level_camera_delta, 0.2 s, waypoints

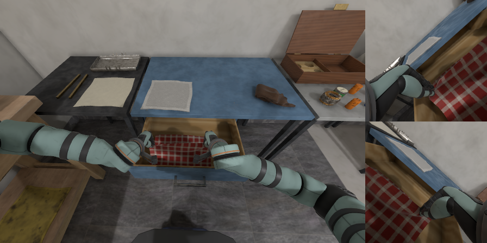R 93 516 300, -11 97 19, 5 -19 98, 0, tips 11 37 105, 15 42 105, 4 44 106. L -136 518 302, 12 97 19, -3 19 -98, 0, tips 13 -32 106, 18 -41 105, 4 -41 106. Base. Head 2 38. Camera 1284, -1 77 64, 100 1 0

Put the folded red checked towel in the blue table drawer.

R503556559520502487501t503518493i501489495m501493496 L500554556512498507500t502478492i498513494m500506496 B500500501 E500500
